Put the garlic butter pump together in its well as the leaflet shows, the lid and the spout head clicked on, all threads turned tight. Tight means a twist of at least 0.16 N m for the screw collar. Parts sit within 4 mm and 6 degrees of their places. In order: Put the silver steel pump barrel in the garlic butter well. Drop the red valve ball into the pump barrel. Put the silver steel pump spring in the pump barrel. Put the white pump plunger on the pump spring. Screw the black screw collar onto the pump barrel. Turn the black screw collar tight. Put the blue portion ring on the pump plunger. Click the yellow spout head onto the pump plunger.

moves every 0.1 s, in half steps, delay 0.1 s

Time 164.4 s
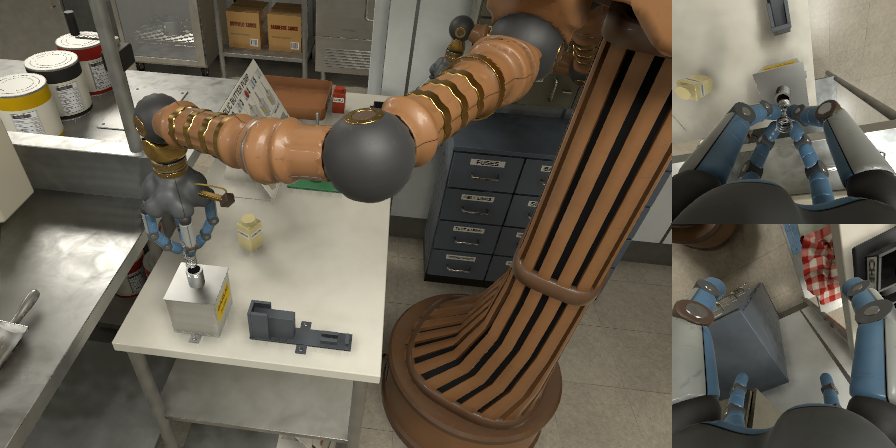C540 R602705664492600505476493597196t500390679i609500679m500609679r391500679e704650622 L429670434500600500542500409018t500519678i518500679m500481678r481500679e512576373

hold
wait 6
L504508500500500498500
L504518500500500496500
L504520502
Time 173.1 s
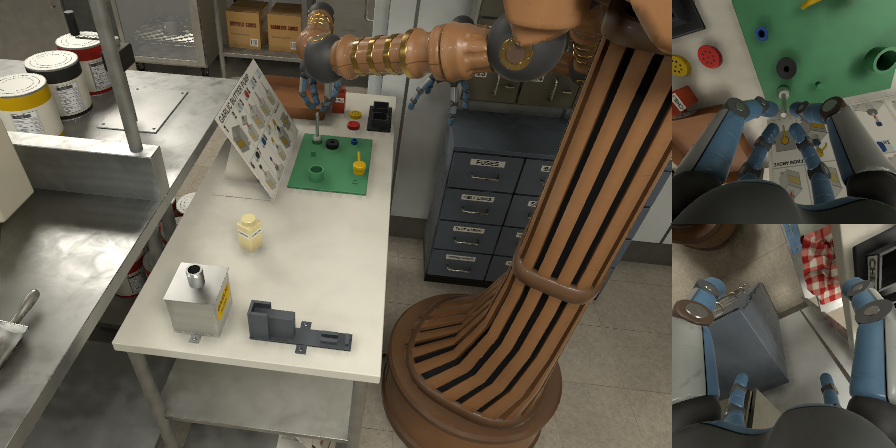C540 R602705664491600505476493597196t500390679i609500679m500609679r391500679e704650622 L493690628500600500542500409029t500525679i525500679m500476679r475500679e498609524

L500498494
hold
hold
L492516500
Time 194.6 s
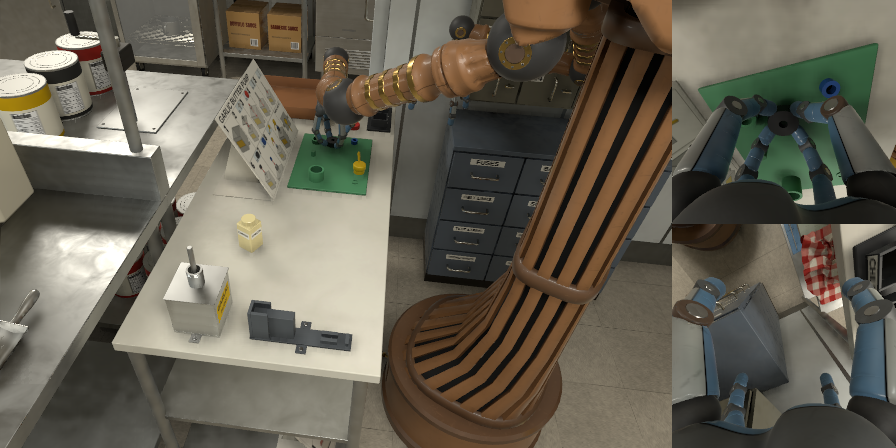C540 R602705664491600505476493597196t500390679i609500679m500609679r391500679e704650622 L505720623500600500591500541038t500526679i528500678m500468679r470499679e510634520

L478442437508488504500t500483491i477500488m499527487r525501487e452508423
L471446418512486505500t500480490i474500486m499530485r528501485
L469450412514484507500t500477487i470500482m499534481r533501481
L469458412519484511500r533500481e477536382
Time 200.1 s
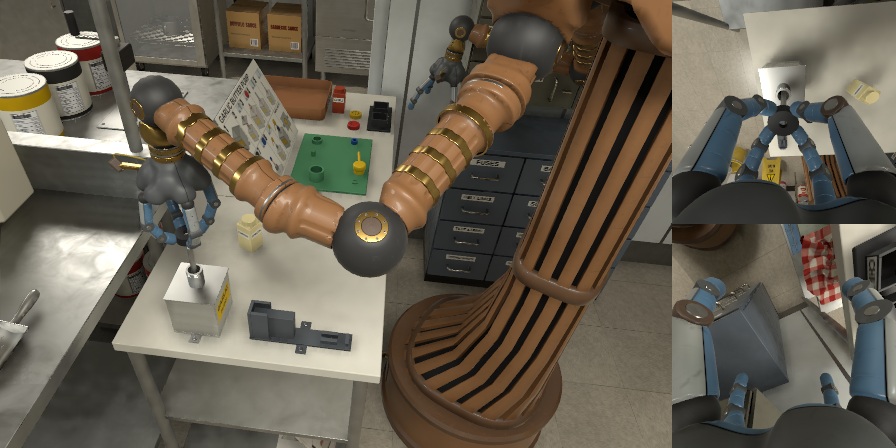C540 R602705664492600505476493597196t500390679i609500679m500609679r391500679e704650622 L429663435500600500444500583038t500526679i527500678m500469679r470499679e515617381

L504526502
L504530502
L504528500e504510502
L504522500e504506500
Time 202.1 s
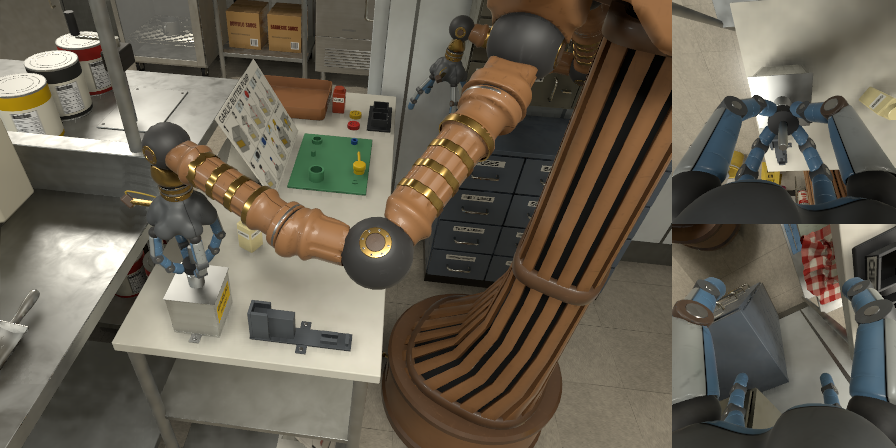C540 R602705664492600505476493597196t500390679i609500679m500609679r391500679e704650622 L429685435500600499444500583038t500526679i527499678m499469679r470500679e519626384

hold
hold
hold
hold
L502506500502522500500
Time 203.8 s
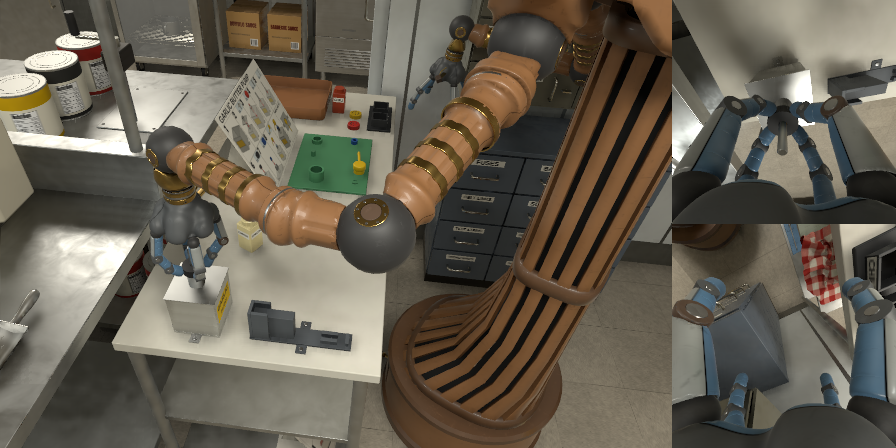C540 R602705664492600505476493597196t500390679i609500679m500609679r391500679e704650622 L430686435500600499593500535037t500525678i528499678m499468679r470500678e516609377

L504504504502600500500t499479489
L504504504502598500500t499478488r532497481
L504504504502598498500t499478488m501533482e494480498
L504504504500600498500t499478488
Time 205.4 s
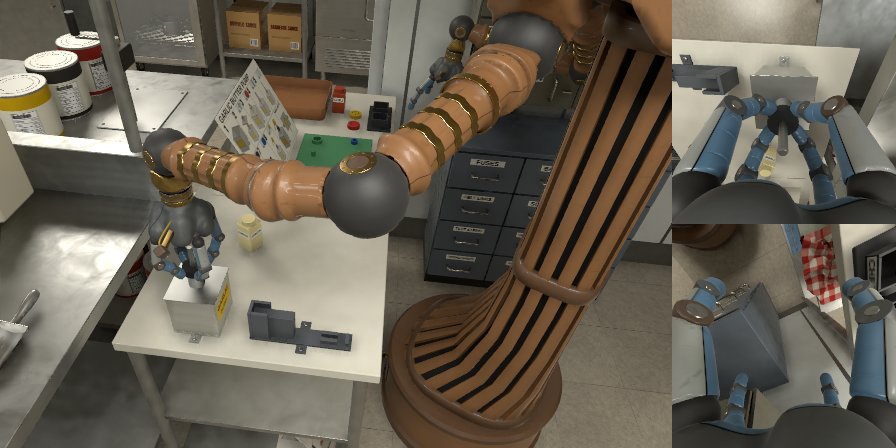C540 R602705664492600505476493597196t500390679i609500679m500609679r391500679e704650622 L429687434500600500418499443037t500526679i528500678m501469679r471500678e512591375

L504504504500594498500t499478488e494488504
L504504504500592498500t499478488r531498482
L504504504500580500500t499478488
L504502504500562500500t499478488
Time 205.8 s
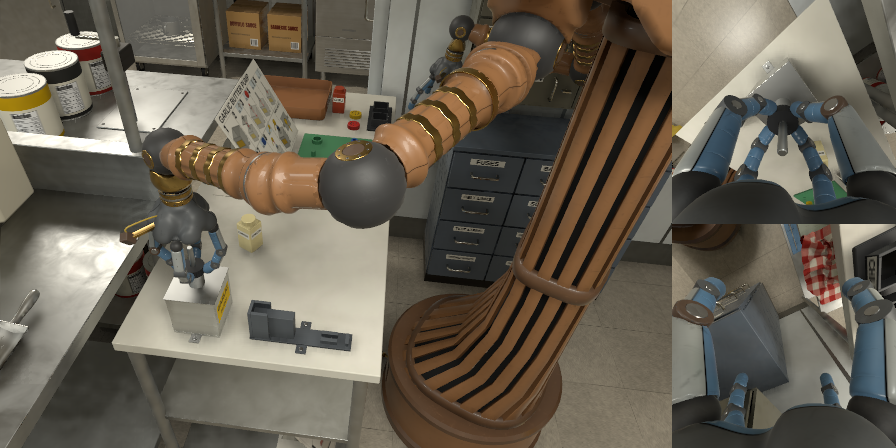C540 R602705664492600505476493597196t500390679i609500679m500609679r391500679e704650622 L429687434500600500400500509037t500526679i528500678m501469679r471499678e510588375

L504502504500536500500e492494506
hold
hold
hold
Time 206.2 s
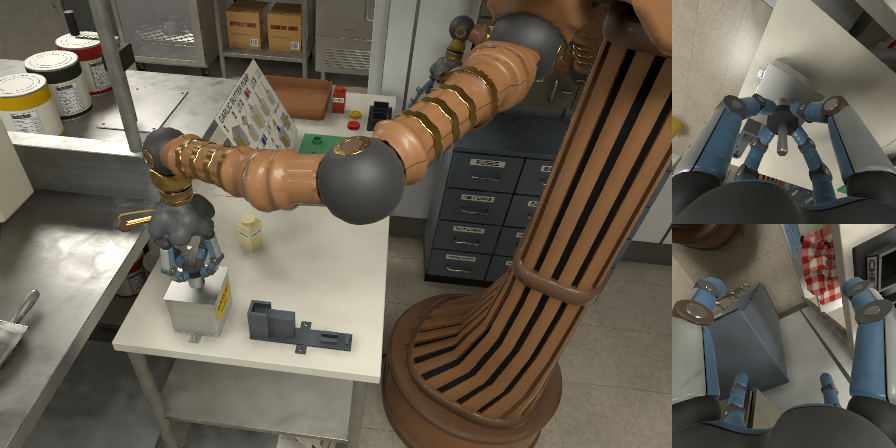C540 R602705664492600505476493597196t500390679i609500679m500609679r391500679e704650622 L429687435500600500407500537037t500526679i528500678m501469679r471499678e510587375

L504502502t499487494i482500491m499519492r518499492
L504500500t500499499i498500499m500502499r502500499
Lt500501500i501500500m500499500r499500500
L504502500500498500500t500501500i501500500m500499500r499500500
L504502500500478500500t500502500i501500500m500499500r498500500
L504502500500454500500t500502500i502500500m500498500r498500500
L504500500500432500500t500509500i506499500m499494500r493500500e500510502
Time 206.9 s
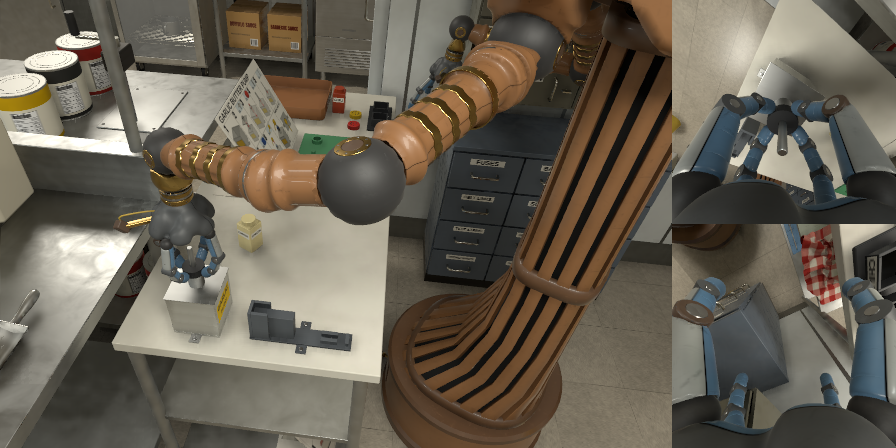C540 R602705664492600505476493597196t500390679i609500679m500609679r391500679e704650622 L429687435500600500405500531042t500529679i531501679m502466679r469499678e510588375

L502498500500416500500t500509499i507499499
L502496500500408500500m499497499r496501500e500510502
L502498500500406500500t500501500i501500500m499501500r500501501
L504498500500406500500e500512502
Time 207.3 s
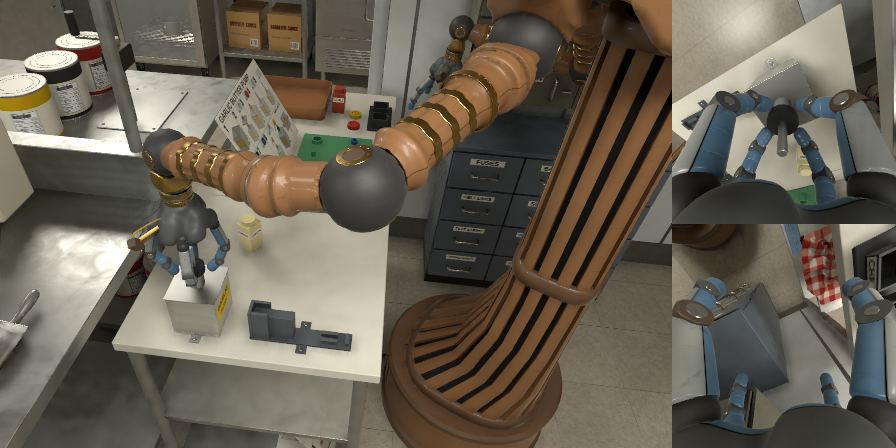C540 R602705664492600505476493597196t500390679i609500679m500609679r391500679e704650622 L429687434500600500404500472057t500538679i537500678m501461679r463499678e511590375

L504498500500404500500r501500500
L502496498500404500500t500499500m500501500
L502498498500404500500e502514502
L504500498500404500500
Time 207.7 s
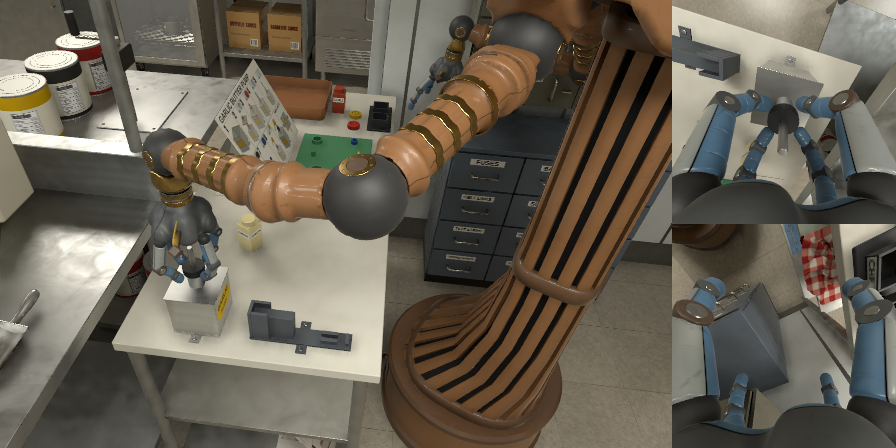C540 R602705664492600505476493597196t500390679i609500679m500609679r391500679e704650622 L429687434500600500447500415054t500537679i537500679m500463679r464500679e512594375

L504498500500402500500
L504498502500402500500e500516504
L504498500498404500500
L502498500500404500500
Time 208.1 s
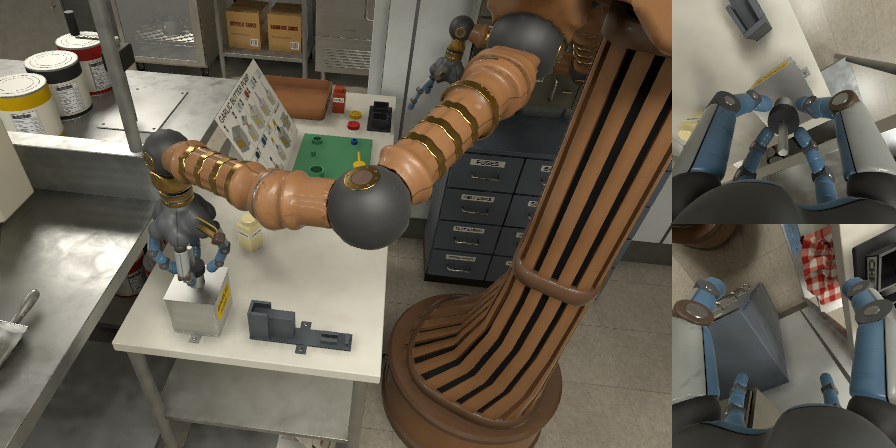C540 R602705664492600505476493597196t500390679i609500679m500609679r391500679e704650622 L429687434500600500519500402054t500536679i537500679m500463679r464500679e513597375

L502498502500404500500e504524504
L504498500500404500500e502518504
L504498500500404500500
L502498500500402500500e502522506
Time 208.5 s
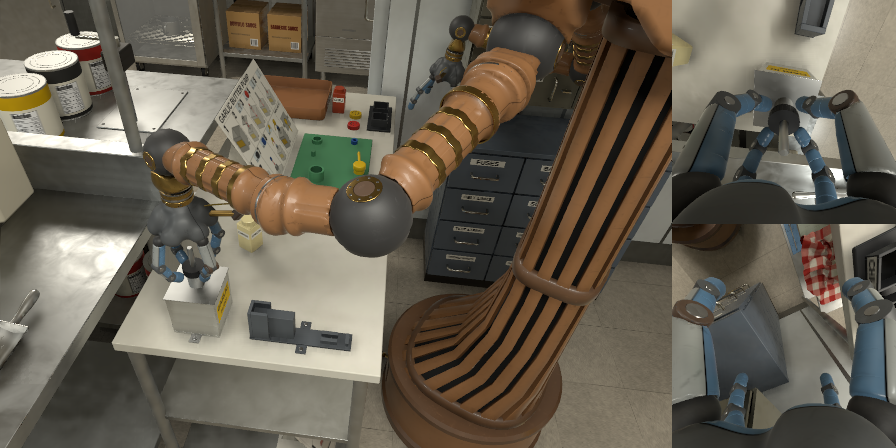C540 R602705664492600505476493597196t500390679i609500679m500609679r391500679e704650622 L430687434500600500580500439054t500536679i537500679m500463679r464500679e514602375

L502500502500402500500
L502498502500404500500e504524506
L504498500500404500500
L502498500500402500500e504526508
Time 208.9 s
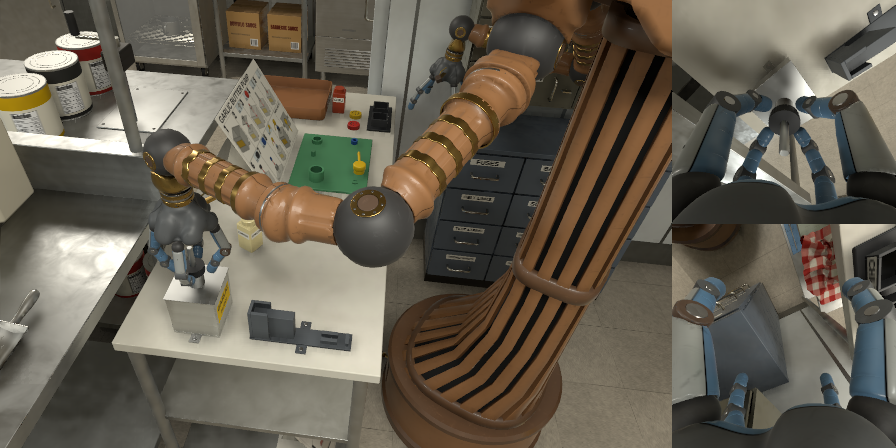C540 R602705664492600505476493597196t500390679i609500679m500609679r391500679e704650622 L430687435500600500600500509054t500536679i537500679m500463679r464500679e516607376

L502498502500402500500
L502498500498404500500e503528510
L502498500498404500500
L502498502500404500500e503528512
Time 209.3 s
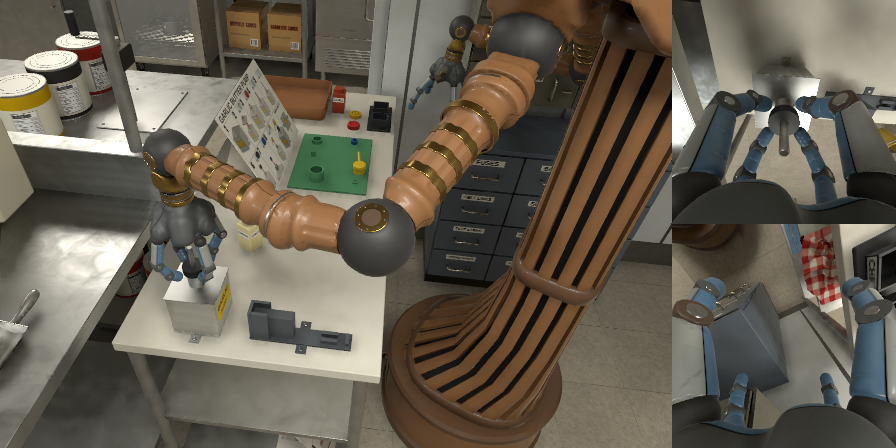C540 R602705664492600505476493597196t500390679i609500679m500609679r391500679e704650622 L430687435500600500567500574054t500536679i537500679m500463679r464500679e517613378

L502500502500404500500
L502498500498404502500e505530512
L504500500498402502500
L502498500500408500500e503530516
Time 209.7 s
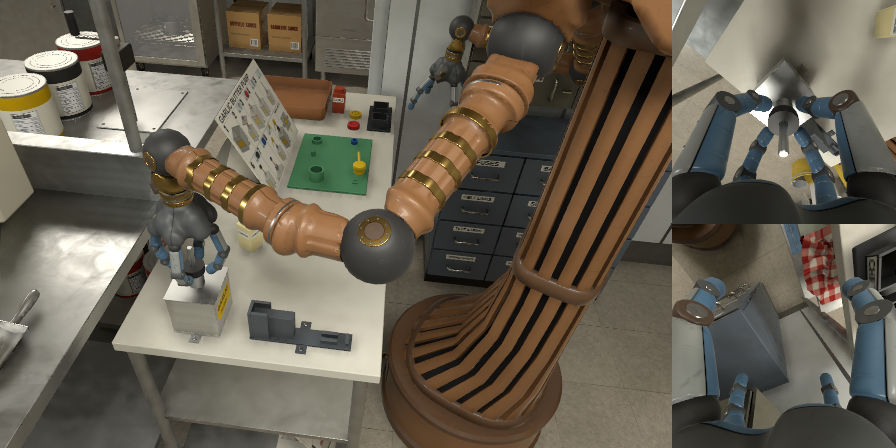C540 R602705664492600505476493597196t500390679i609500679m500609679r391500679e704650622 L429687435500600500500500600054t500536679i537500679m500463679r464500679e518620380

L502498500500426500500
L502498500498448500500
L502498502500474500500
L502498500
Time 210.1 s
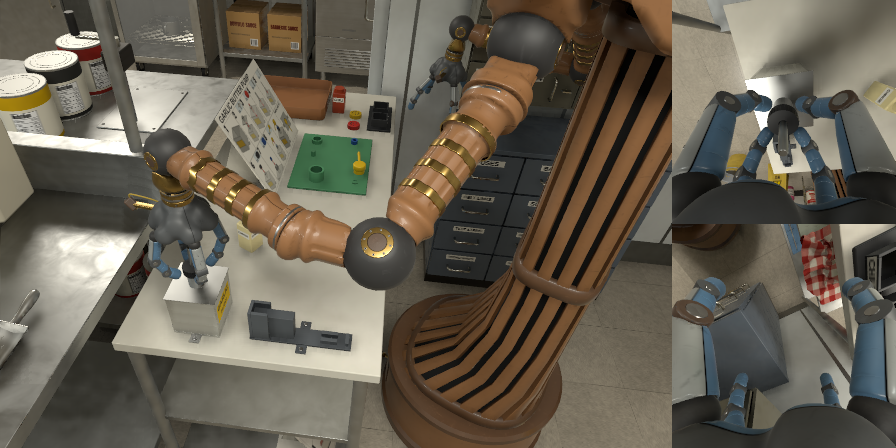C540 R602705664492600505476493597196t500390679i609500679m500609679r391500679e704650622 L429687435500600500446500584054t500536679i537500679m500463679r464500679e520626383

hold
hold
Lt500496500i496500500m500505500r503500500
Lt500495500i495500500m500506500r504500500
Lt500495500i495500500m500506500r504500500
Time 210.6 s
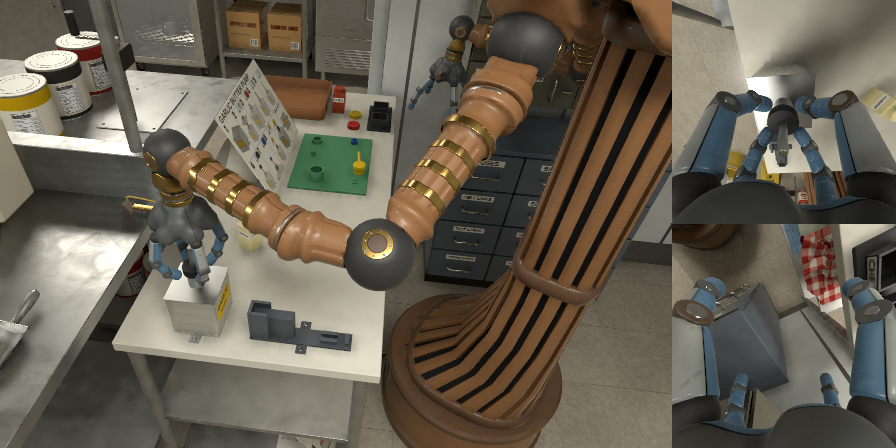C540 R602705664492600505476493597196t500390679i609500679m500609679r391500679e704650622 L429687435500600500443500582050t500534679i535500679m500465679r465500679e520627383

Lt500495500i495500500m500506500r505500500
Lt500495500i495500500m500501499r505500500
Lt500495500i498500500r505500500
Lt500498499i497500499m500505498r502500499
Lt500493496i488500494m500515494r510500495
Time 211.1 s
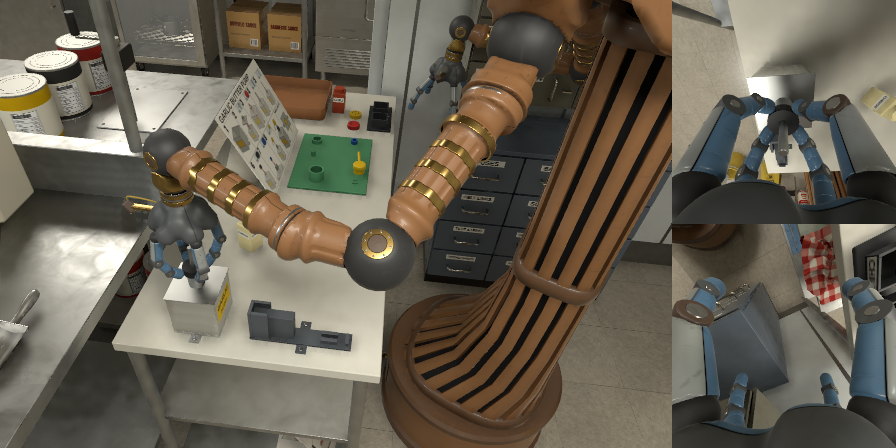C540 R602705664492600505476493597196t500390679i609500679m500609679r391500679e704650622 L429687435500600500444500583042t500529680i531500680m500467679r470500679e520626383

Lt500488493i480500490m500523490r518500491
Lt500485492i477500488m500526488r521500489
L502498502500506500500
L502498502500526500500m500524488e494486494
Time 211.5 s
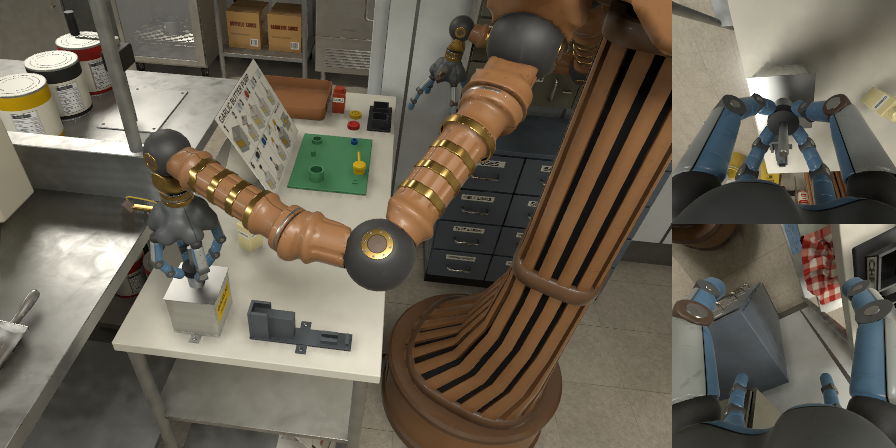C540 R602705664492600505476493597196t500390679i609500679m500609679r391500679e704650622 L429687435500600500444500583038t500528678i529500678m500470679r471500678e520627383

L502496502500550502500
L502496500500576502500e493470488
L504498500500592500500
L502498500500596500500e491464487
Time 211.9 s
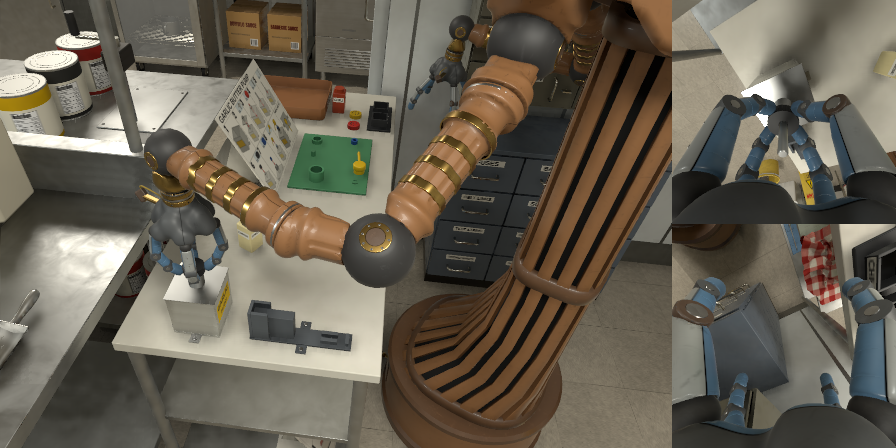C540 R602705664492600505476493597196t500390679i609500679m500609679r391500679e704650622 L429687435500600500485500599038t500528678i529500678m500470679r471500678e519622381

L502496500502596500500
L502498500502598500500e493468488
L502498500502598500500
L502496500500596500500e492468492
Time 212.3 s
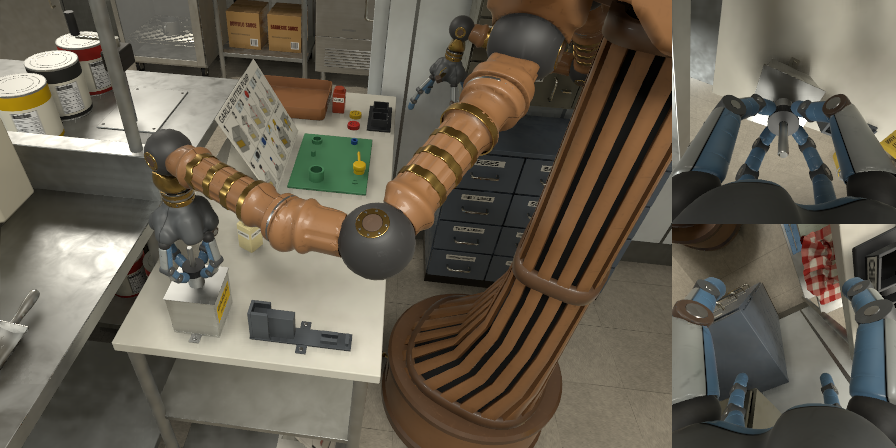C540 R602705664492600505476493597196t500390679i609500679m500609679r391500679e704650622 L430688435500600500556500583038t500528678i529500678m499470679r471500678e517615378

L502496500500596500500m502524488r521499489
L502498500502598500500e492470494
L502498500502598500500
L502496500500596500500
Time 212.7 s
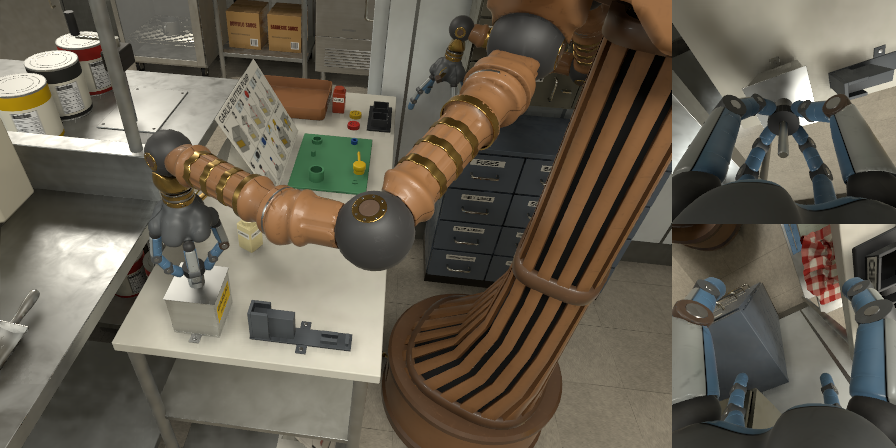C540 R602705664492600505476493597196t500390679i609500679m500609679r391500679e704650622 L430688434500600500597500524038t500528678i529500678m500470679r471500678e516608376

L502496500500596500500e490474497
L502498500500598500500
L500496500500598500500e490474499
L500496500500596498500
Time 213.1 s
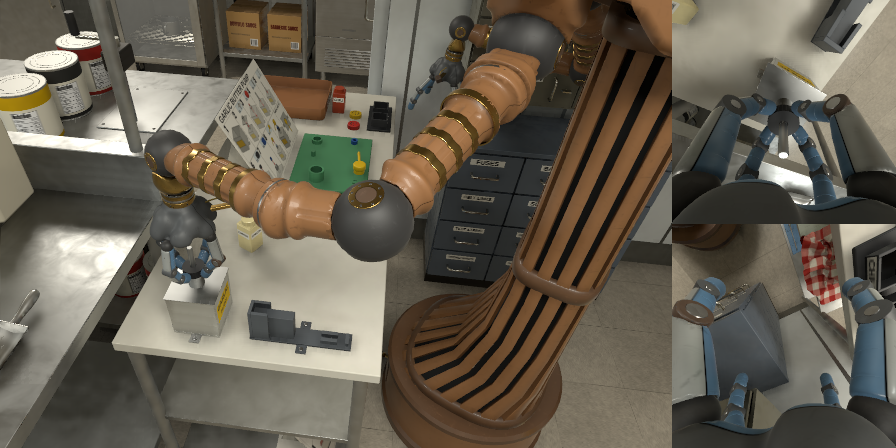C540 R602705664492600505476493597196t500390679i609500679m500609679r391500679e704650622 L430688434500600500588500452038t500528678i529500678m500470679r471500678e515603375

L500498500500596500500e490478501
L502496500502598500500
L502496500500598500500e490478501
L500498502500598500500
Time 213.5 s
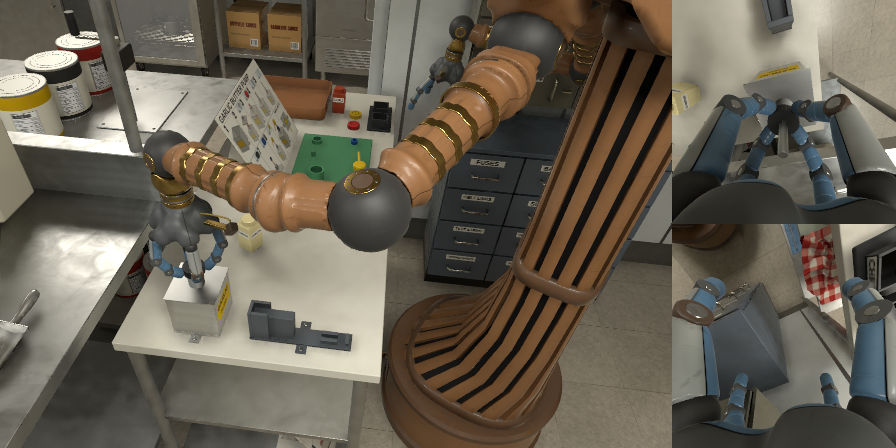C540 R602705664492600505476493597196t500390679i609500679m500609679r391500679e704650622 L429688434500600500532500405038t500528678i529501678m500470679r471500678e513598375

L502496502500598500500
L502496500500596500500e492482502
L502498500500596500500
L502496502500596500500e494482502
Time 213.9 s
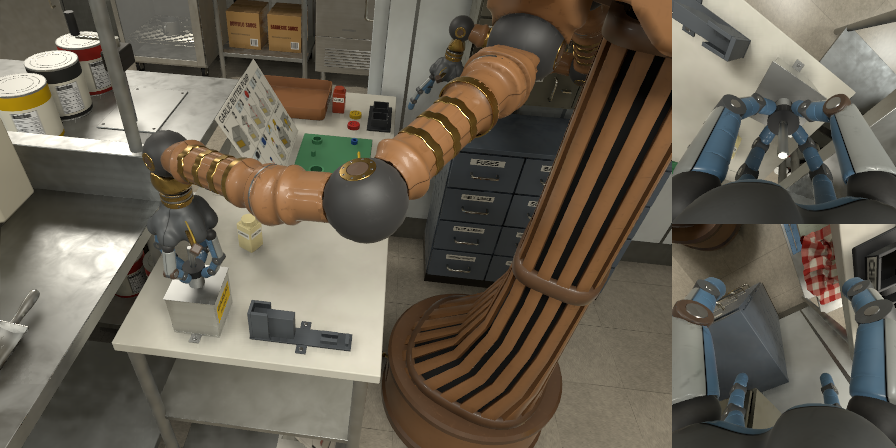C540 R602705664492600505476493597196t500390679i609500679m500609679r391500679e704650622 L429688434500600500460500408038t500528678i530501678m501470679r471500678e512594375

L502496502500596500500
L502498502500596500500e492484504
L502496502502594500500
L502496502500594500500e496488502
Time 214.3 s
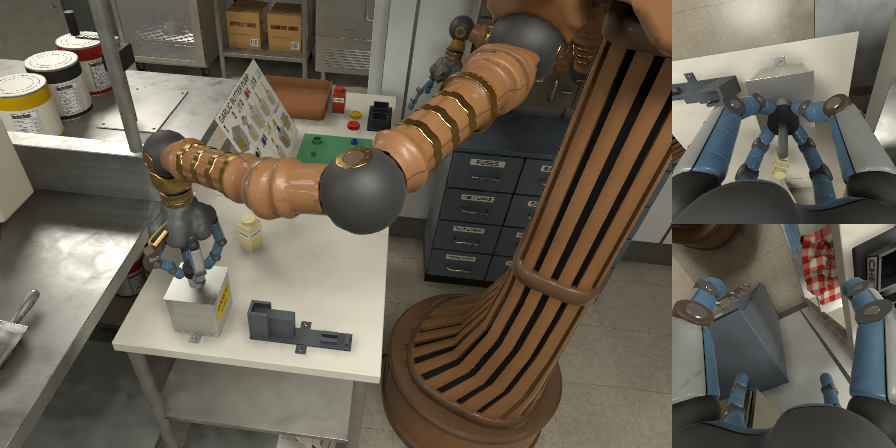C540 R602705664492600505476493597196t500390679i609500679m500609679r391500679e704650622 L429688434500600500409500458038t500528678i530501678m501470679r471500678e511591375

L502498502500594502500e492484504
L502496502500586502500
L502496500500568500500
L502496500500546500500
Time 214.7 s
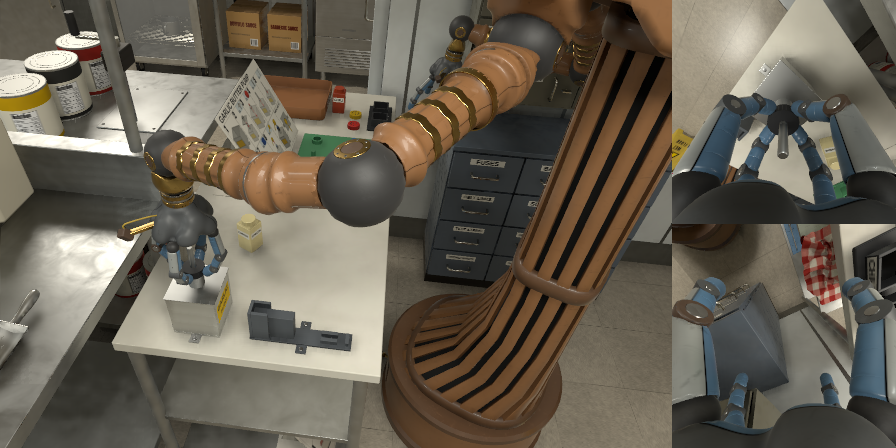C540 R602705664492600505476493597196t500390679i609500679m500609679r391500679e704650622 L429688434500600499403500523038t500528678i530500678m501470679r471500678e510588375

L502496500500522500500
hold
hold
Lt500488494i482499491m500519491r516499492
Lt500495498i493500497m500507497r506500497
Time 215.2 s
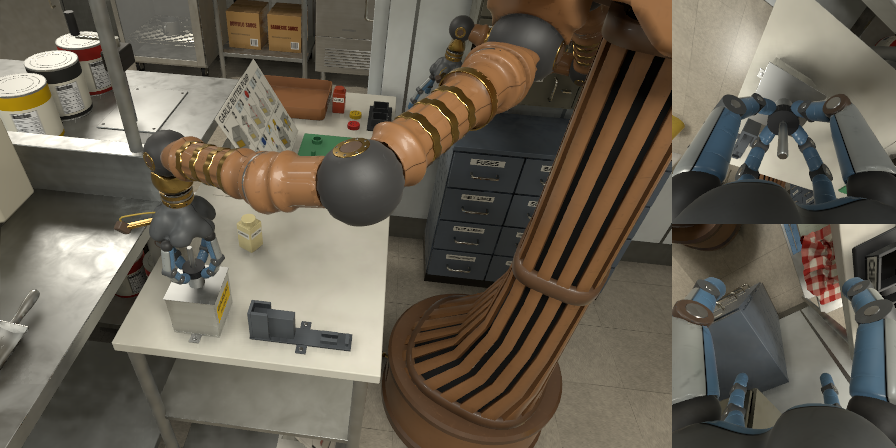C540 R602705664492600505476493597196t500390679i609500679m500609679r391500679e704650622 L429688434500600499407500537039t500528678i530500679m500469679r471500678e510588375

Lt500501500i501500500m500499500r499500500
Li501500500m500499500r499500500
Lt500502500i501500500m500499500r499500500
Lt500502500i502500500m500499500r498500500
Lt500505500i504500500m500496500r495500500
Lt500505500i505500500m500495499r495500500
Lt500504500i503500500m500497499
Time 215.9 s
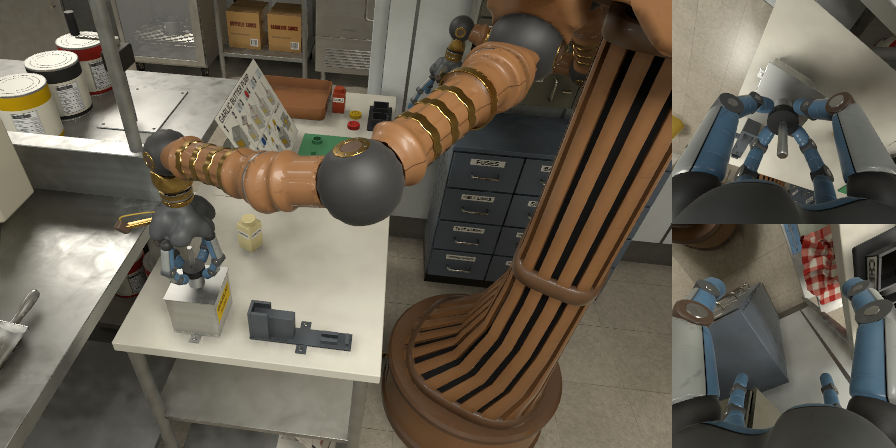C540 R602705664492600505476493597196t500390679i609500679m500609679r391500679e704650622 L429688435500600499407500537048t500533679i534500679m501466680r467500678e510588375

hold
Lt500501500
hold
L502500500500498500500
L502500500500480500500
L502498500500458500500e502502500
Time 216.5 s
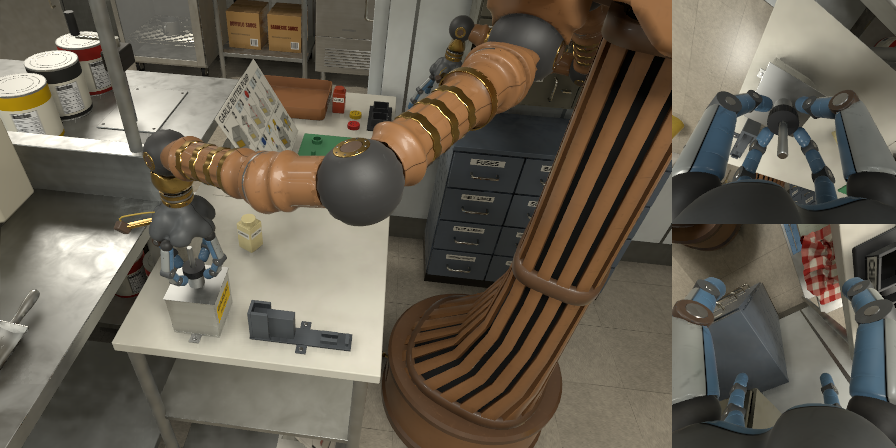C540 R602705664492600505476493597196t500390679i609500679m500609679r391500679e704650622 L429688434500600499407500537053t500536679i536500679m501463679r464500678e510588375

L502498498500434500500
L502498498500416500500e502508500
L504498500500408502500
L502496500500408502500e502512500
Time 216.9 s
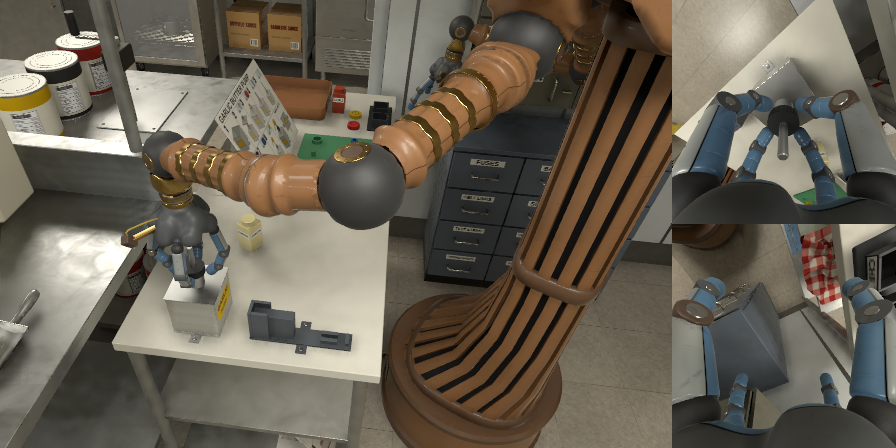C540 R602705664492600505476493597196t500390679i609500679m500609679r391500679e704650622 L429688434501600500400501491053t500536679i536500679m501463679r464500678e510589375

L502498500500406500500
L504498500500404500500e498512504
L504498500500404500500
L502498498500404500500
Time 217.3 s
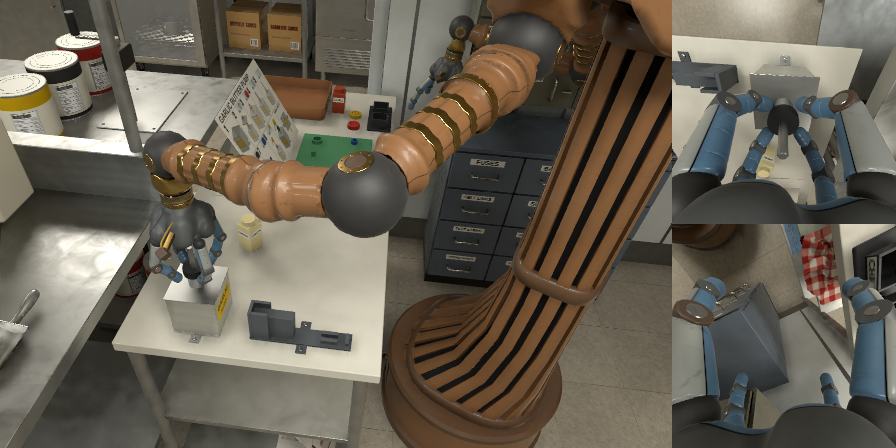C540 R602705664492600505476493597196t500390679i609500679m500609679r391500679e704650622 L429688434500600500431500428053t500536679i536500679m501463679r464500678e511592375

L502498498500402500500e502516502
L504498500500402500500
L504498500500404500500
L504498500500404500500e502520504
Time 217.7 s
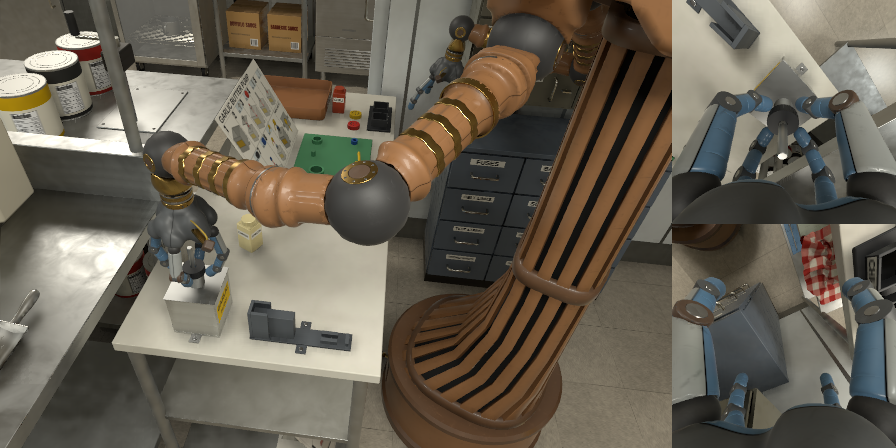C540 R602705664492600505476493597196t500390679i609500679m500609679r391500679e704650622 L429688434500600500498500400053t500536679i536500679m500463679r464500678e513596375

L504498500500404500500
L502498502500404500500e502518504
L502500502500404500500
L504498500500402500500e500520506
